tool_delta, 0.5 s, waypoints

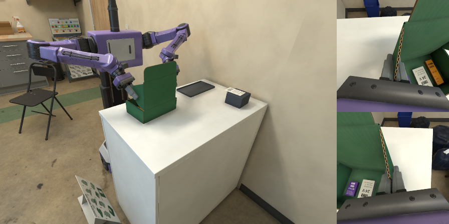R -145 393 783, 65 66 -38, -50 0 -86, 7. L 49 392 942, 24 64 -73, -95 0 -31, 7. Base. Camera 1442, 2 52 85, 100 -4 0

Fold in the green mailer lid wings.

R494480503453516538494 L494522504546516463493 B500500500
